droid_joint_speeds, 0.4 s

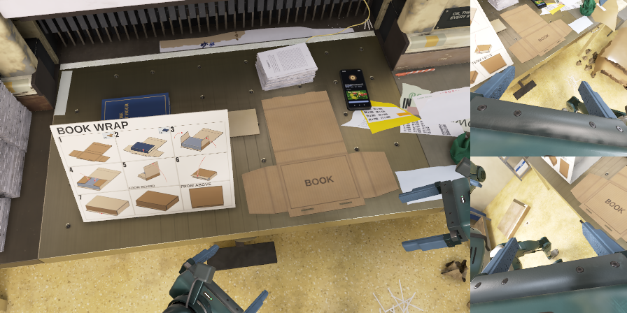R joints 45 62 -12 116 -62 89 -7, 384 -214 288, 12 77 -63, 87 -39 -30, 110. L joints 59 55 -15 144 -86 88 26, 336 139 310, 49 -60 -64, -79 -61 -3, 110. Torso joints 409. Base. Camera 191 153 1038, 47 -6 -88, -17 -99 -2

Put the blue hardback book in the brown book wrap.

[0.12, -0.12, -0.09, -0.12, -0.14, -0.03, -0.09, 0.00, 0.00, 0.00, 0.00, 0.00, 0.00, 0.00, 0.00, 0.00, 0.000, 0.000, 0.000, 0.000]
